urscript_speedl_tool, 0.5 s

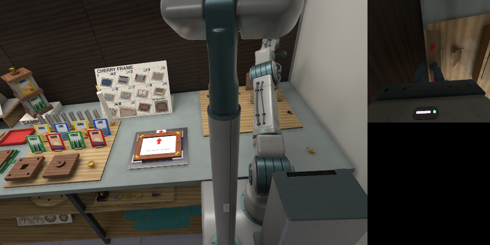R 375 646 1188, 0 91 41, 0 41 -91, 22. Base. Camera 768, -8 63 77, 99 13 0

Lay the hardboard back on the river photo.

speedl(in_tool([0.000, 0.063, -0.004, -0.19, 0.00, 0.00]), a=5)
rq_move(223)
set_base([0.000, 0.000, 0.000])
